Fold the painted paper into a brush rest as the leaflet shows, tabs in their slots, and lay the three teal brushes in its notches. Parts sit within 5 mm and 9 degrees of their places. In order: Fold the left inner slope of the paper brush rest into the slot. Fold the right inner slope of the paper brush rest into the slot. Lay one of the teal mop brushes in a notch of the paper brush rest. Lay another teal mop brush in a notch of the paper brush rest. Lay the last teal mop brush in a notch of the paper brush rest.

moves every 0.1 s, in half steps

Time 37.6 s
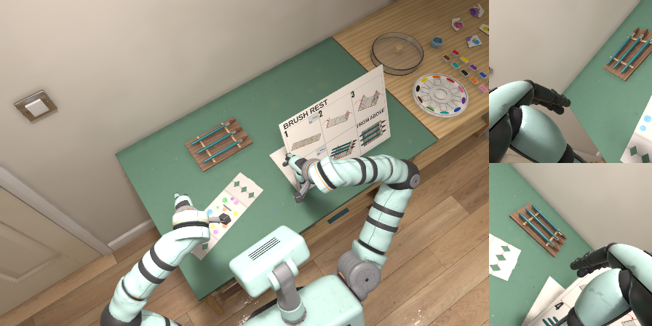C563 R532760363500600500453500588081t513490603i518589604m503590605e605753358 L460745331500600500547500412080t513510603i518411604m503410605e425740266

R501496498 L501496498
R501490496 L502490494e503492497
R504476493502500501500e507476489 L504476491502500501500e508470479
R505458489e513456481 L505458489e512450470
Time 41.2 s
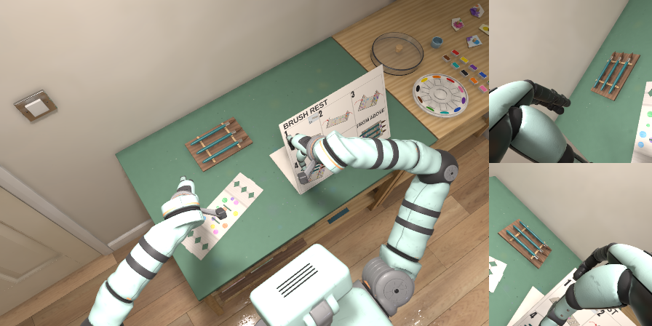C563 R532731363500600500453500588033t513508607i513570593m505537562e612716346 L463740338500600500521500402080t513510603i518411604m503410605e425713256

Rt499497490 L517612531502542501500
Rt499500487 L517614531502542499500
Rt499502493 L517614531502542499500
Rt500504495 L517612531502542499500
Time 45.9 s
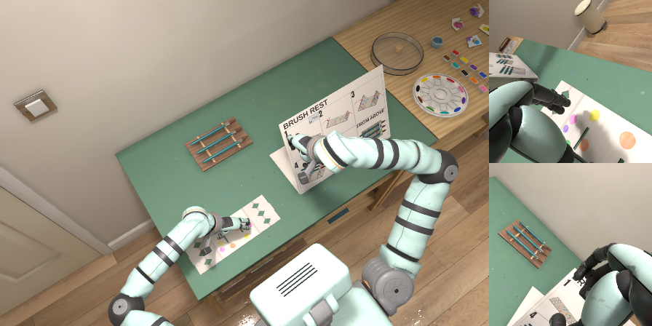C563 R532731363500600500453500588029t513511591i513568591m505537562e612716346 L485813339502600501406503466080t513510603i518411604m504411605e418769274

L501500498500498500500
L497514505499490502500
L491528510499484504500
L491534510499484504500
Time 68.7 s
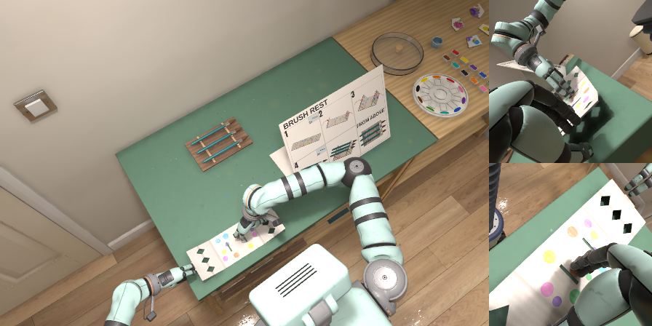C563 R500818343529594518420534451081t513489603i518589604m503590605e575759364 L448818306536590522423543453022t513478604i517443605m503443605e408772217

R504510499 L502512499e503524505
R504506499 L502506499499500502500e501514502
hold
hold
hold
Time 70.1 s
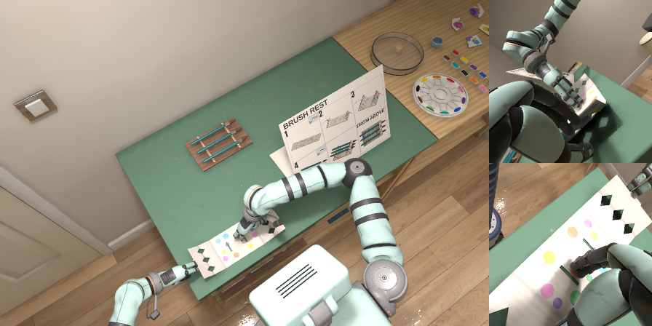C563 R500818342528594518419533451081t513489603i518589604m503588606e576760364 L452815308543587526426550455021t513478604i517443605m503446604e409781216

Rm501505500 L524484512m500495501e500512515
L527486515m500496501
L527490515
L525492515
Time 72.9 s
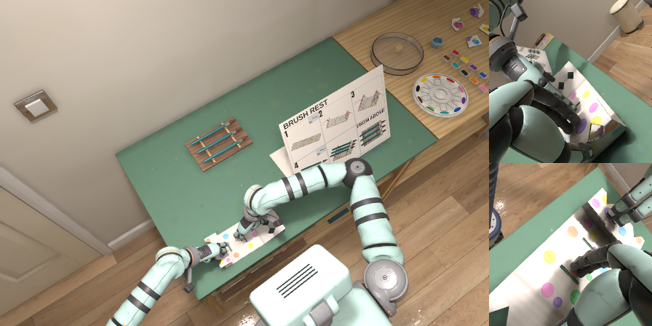C563 R500818343528594518419533451081t513489603i518589604m504589606e576760364 L472813321514599509416517448022t512478605i517443605m503444606e408773245

L522502512489500520500
L522504512490500516500t501498499
L518506509493500513500
L513506506496500507500
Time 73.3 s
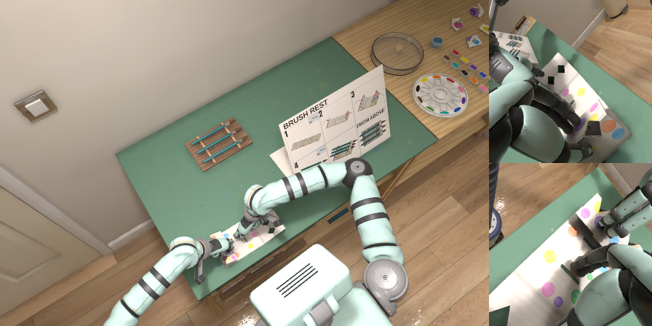C563 R500818343528594518419533451081t513489603i518589604m503590605e576760364 L476815323502600501415502448020t513476604i517443605m503444606e410770255

L508506502497500503500
L506506502t500499500
L506504502t500501500
L504502501
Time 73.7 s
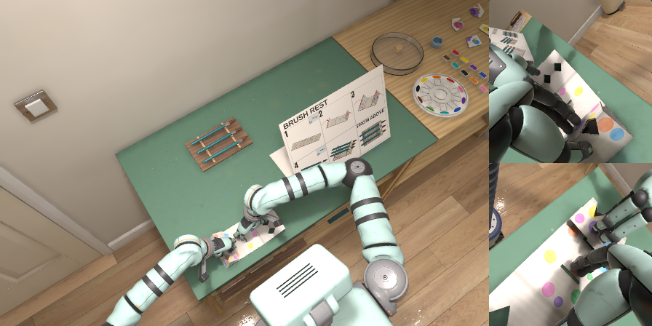C563 R500818343528594518419533451081t513489603i518589604m503590605e576760364 L478816324500600500415500448020t513476604i517443605m503444606e411771257

hold
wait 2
Rm500507500
hold
L500498500t500501500
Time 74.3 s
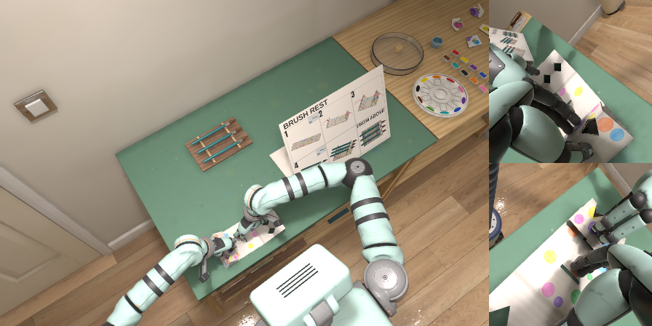C563 R500818343528594518419533451081t513489603i518589604m503590605e576760364 L478816324500600500415500448021t513478604i517443605m503444606e411771257

hold
hold
hold
hold
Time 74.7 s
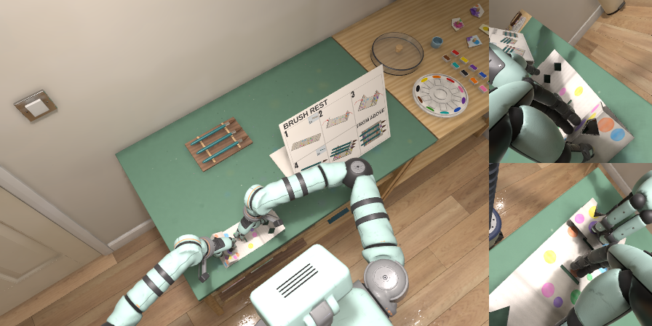C563 R500818343528594518419533451081t513489603i518589604m503590606e576760364 L478816324500600500415500448023t513479604i517443605m503444606e411771257

Rm501507498 L500504500
L500508500t500499501
L500508500
L500506500
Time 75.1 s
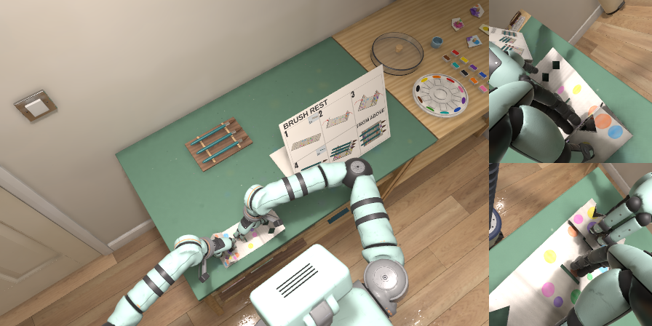C563 R500818343528594518419533451081t513489603i518589604m504590605e576760364 L477818324500600500415500448023t513479605i517443605m503444606e411772257

Lm500499500
L499500498t500498499
L497500497
L497502497
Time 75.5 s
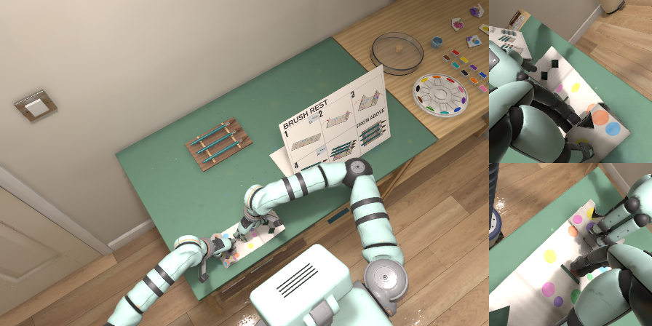C563 R500818343528594518419533451081t513489603i518589604m504590605e576760364 L477819324500600500415500448022t513478605i517443605m503443606e411772257

L497502495
Lt499499500m500501500
L499500498i500501500
Rm500506500 L497500497t500501500m500502499
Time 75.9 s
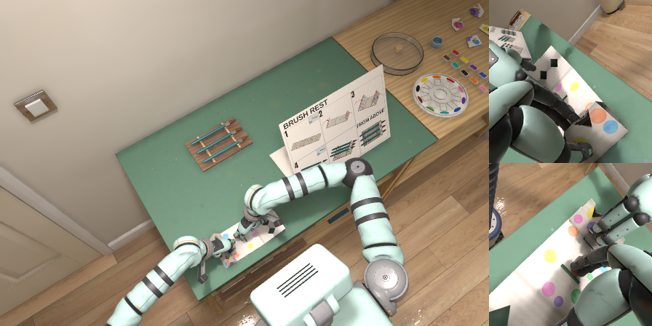C563 R500818343528594518419533451081t513489603i518589604m504590605e576760364 L477819324500600500415500448022t512477604i517442605m503442606e410773256

L499498498
Rm500505500 L502492501i501502500
L502484501m500503499
L502480499i500501500m500501500
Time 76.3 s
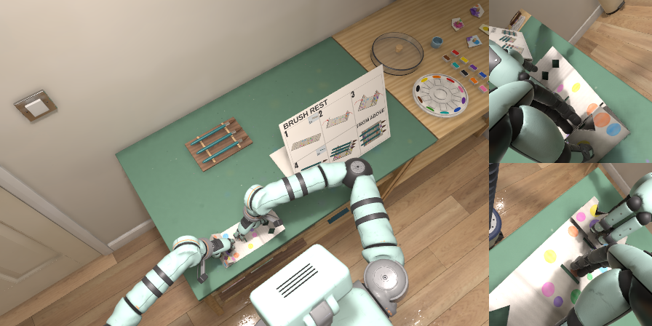C563 R500818343528594518419533451081t513489603i518589604m504590605e576760364 L476817324500600500415500448023t513479604i518444605m503444605e410772256

L502484499t500499500
Lt500498500m500499501
hold
hold
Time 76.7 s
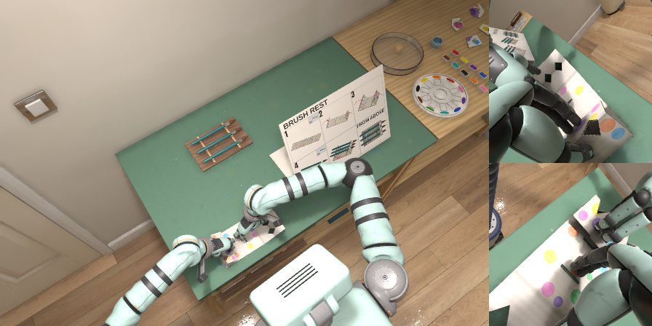C563 R500818343528594518419533451081t513489603i518589604m504590605e576760364 L477816324500600500415500448022t513479605i518444605m503443605e410771256

Rm500505499
hold
Lt500498500
L502502501
Rm500505500 L504504501
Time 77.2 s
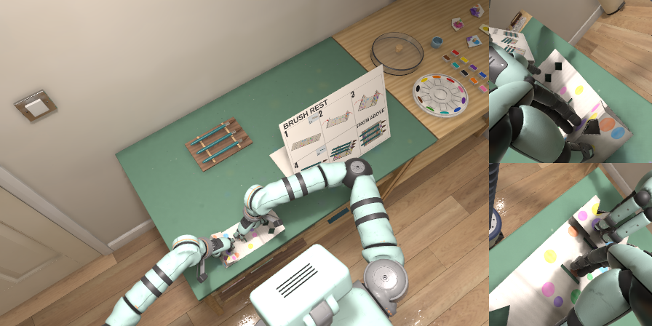C563 R500818343528594518419533451081t513489603i518589604m503590605e576760364 L477816324500600500415500448022t513478605i518444605m503443606e410771257

hold
Lt500499499
hold
hold
L502502501
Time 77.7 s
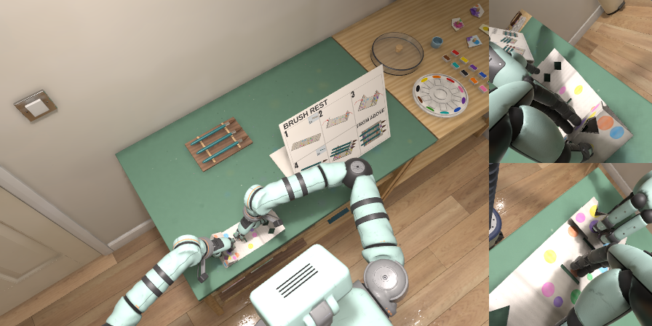C563 R500818343528594518419533451081t513489603i518589604m503590605e576760364 L477816324500600500415500448021t513478604i518444605m503443606e410771257

L504506501
L504508501
L502506501
L499502498
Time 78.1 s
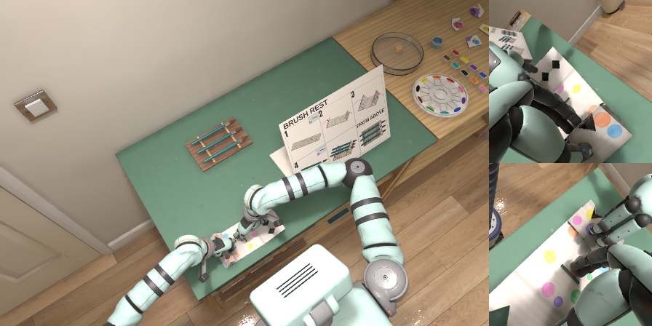C563 R500818343528594518419533451081t513489603i518589604m503590605e576760364 L477818324500600500415500448021t513478604i518444605m503443606e411772257

Lt500500501
L499502498
L497502497
L497500497
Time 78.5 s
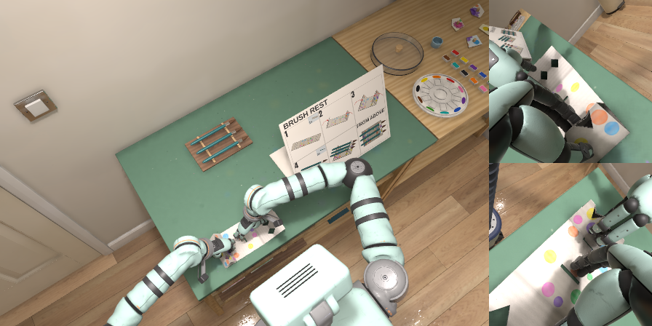C563 R500818343528594518419533451081t513489603i518589604m503590605e576760364 L477819324500600500415500448022t513478605i518443605m503443606e410773256

L497500495
Lm500501499
L497500497i500501500m500502499
Rm500504499 L499498498
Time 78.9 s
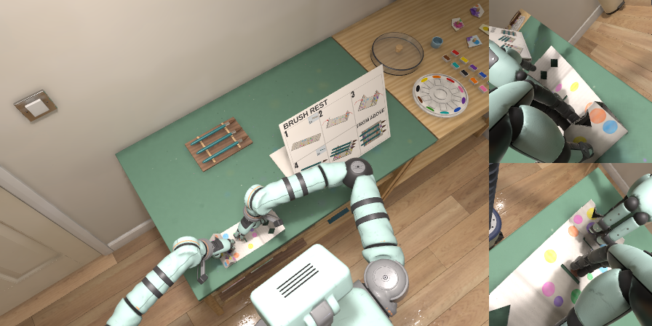C563 R500818343528595517419533451081t513489603i518589604m503590605e576760364 L476819323500600500415500448023t513478605i518442606m503441606e410773256

L502494501m500503499
L502484501i500503499
Rm500504500 L501478498m500503499
Rm500504500 L501484498i500501500m500501500
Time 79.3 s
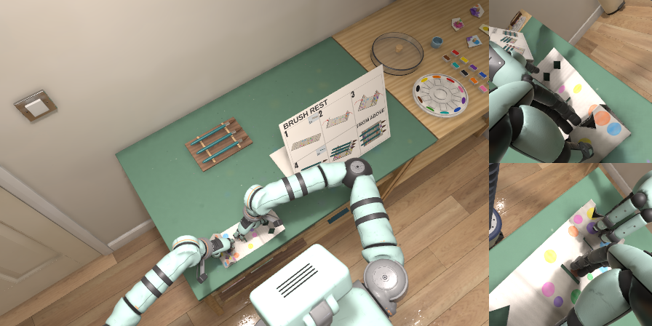C563 R500818343528594518419533451081t513489603i518589604m504590605e576760364 L476816323500600500415500448021t513478605i518444605m503444605e410771256

Li500499500m500499500
Lm500499501
hold
Rt500503501i500494502m500498501 Lt500502499i500498500m500498500
R502496501t500508501i500487501m500491500 Lt500508500i500492501m500492500
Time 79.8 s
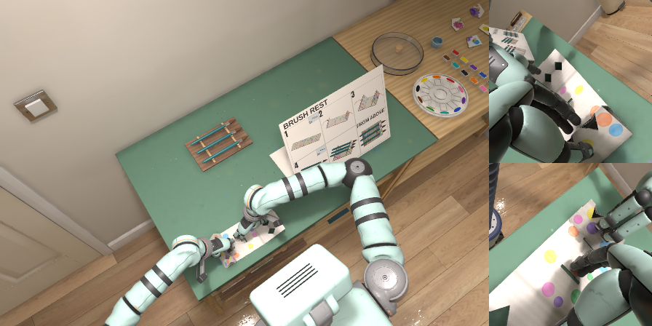C563 R500818343528594518419533451081t513490603i518588604m503590605e576760364 L476816323500600500415500448022t513478605i518443605m503443605e410771256

R504486501t500511501i500484501m500487500 L502496501t500513500i500487500m500487500
R504472499t500512501m500488500 L504494501t500517500i500483500m500483500
R504464499499500502500t500512500i500490500m500488500 L504494499t500519500i500482500m500482500
R512460503497500505500t500511500i500488500m500488500 L505494497t500519499i500482500m500482500
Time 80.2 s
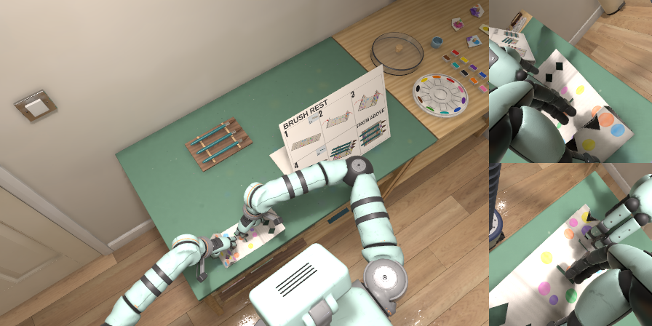C563 R501814343528594518420533451058t513503605i518572605m503576605e577757364 L476815324500600500415500448056t512494605i518425606m503426605e410770257

R523458506493500511500t500511500i500488500m500488500 L504492499t500516498m500484499
R536464514487500517500t500511500i500489500m500488500 L504490501i500492498m500490499
R545474518484500523500t500510500i500494500m500489500 L502488499i500496499m500495500
R548480521483500525500t500510500i500496500m500495500 L502486499
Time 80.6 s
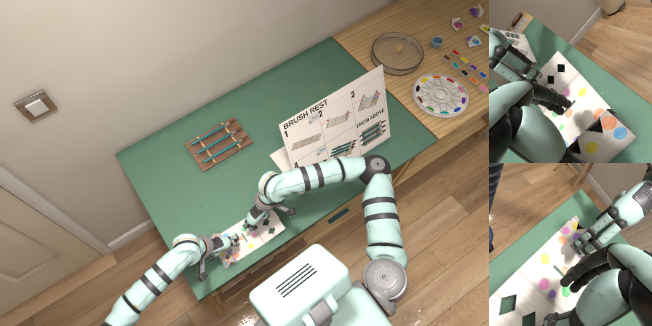C563 R507806345516598510416518449032t513516605i518558606m503561605e591757364 L477814324500600500415500448080t512509603i518412604m503411605e410769257

R548486521483500525500t500503500m500496500 L501486498
R547494519485500527500t500504500m500498500 L498486499
R545500518485500527500t501507498i500495498m500496499 L498486501499500502500
R541506517483500526500t500502500i499500500m500499500 L495490503497500505500
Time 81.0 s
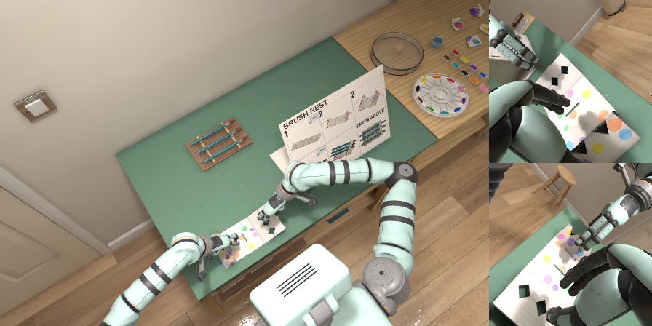C563 R517805350495600498415495448022t513522605i518556605m504557605e610762360 L476811324500600500415500448080t512510603i518411604m503410605e410768257

R539512517483500525500i500501500 L492496506496500507500
R535516516484500523500e552524476 L489498510496500507500
R531518514486500523500 L487502509496500507500
R528516512488500522500 L488504507496500509500
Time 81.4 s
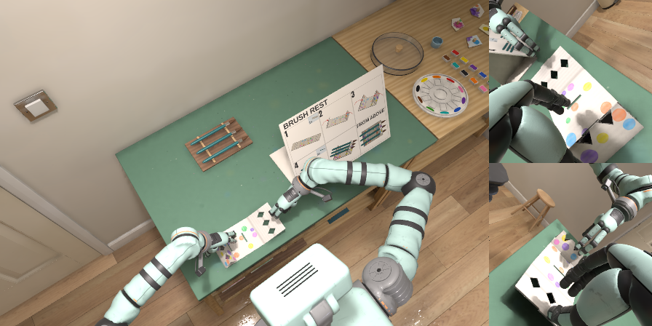C563 R524808353476596486418473450022t513522605i518557605m503557605e622768354 L474811326494600497415493448080t512510603i518411604m503410605e411766260

R525512509489500518500 L490504508496500509500
R521510508490500514500 L489504510496500509500
R517510507491500512500 L487502509496500507500
R512506503494500509500 L490502506496500507500
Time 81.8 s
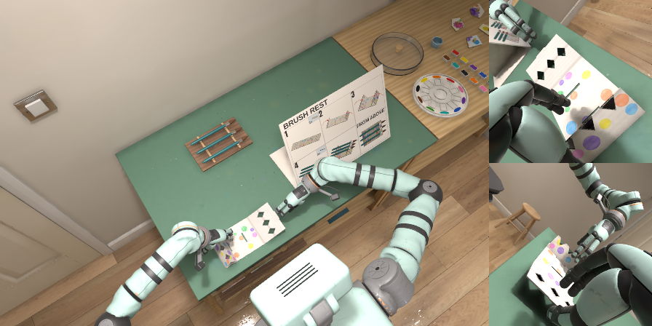C563 R528811355465591479422459453022t513522605i518557605m503557605e627773351 L471812328488599493416486448080t512510603i518411604m503410605e412765263

R508502502497500505500 L493502504497500505500
R504502499499500504500
hold
hold
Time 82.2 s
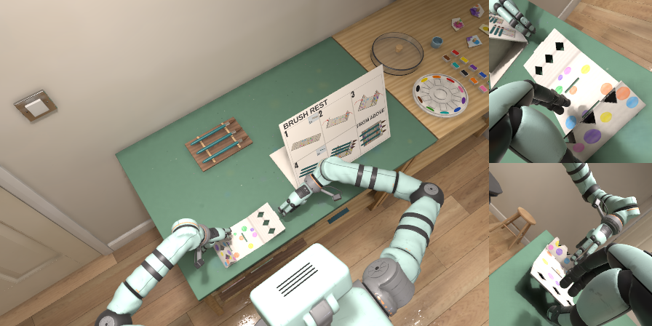C563 R529812356462590477423456454022t513522605i518557605m503557605e628774350 L470813329486599491416483449080t512510603i518411604m503410605e413765264

R501496498
hold
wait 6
R499508496e494524498 L501514498
R499520496499500502500e493538496 L501530496
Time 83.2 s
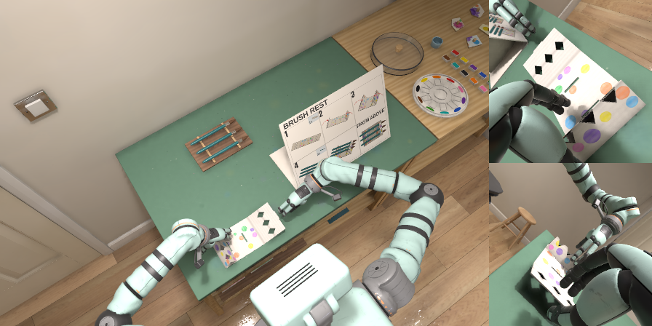C563 R529813355462590477423456453022t513522605i518557605m503557605e628776349 L470814329486599491416483448080t512510603i518411604m503410605e413766264

R499526496497500503500e493538494 L501530496
R499526496e493532496 L501522496
R499520498 L501516496
R501512498 L501512496
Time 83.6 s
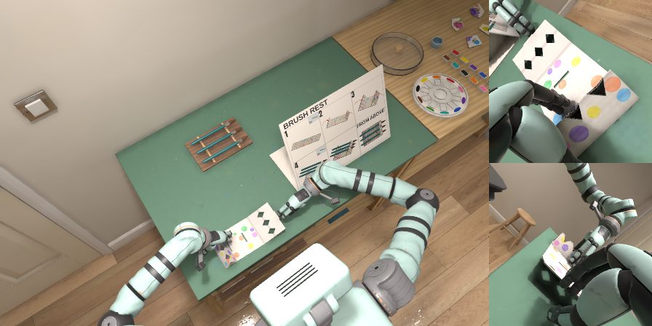C563 R529819355461589476424454454022t513522605i518557605m503557605e628782348 L470820329486599491416483448080t512510603i518411604m503411605e413769264

R501504498 L501506498
hold
Lm501499500
hold
hold
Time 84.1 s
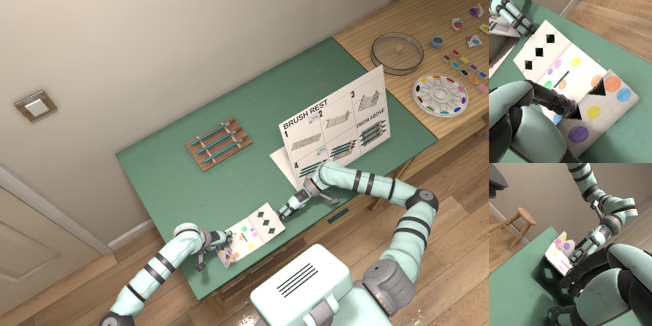C563 R529820355461589476424454454022t513522605i518557605m503557605e627783348 L470820329487599492416485448080t512510603i518411604m504411605e413770263

hold
R499496498 Lm500498501
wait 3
Lm500497500
hold
R499498498
hold
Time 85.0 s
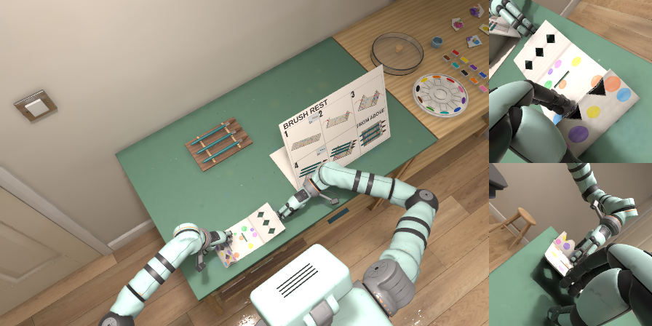C563 R529820355461589476424454454022t513522605i518557605m503557605e627783348 L470820329487599492416485448080t512510603i518411604m503411605e413770263

hold
R497496497497500505500
R493494494496500509500e495524495
R491490494e495522497 Lm500497501
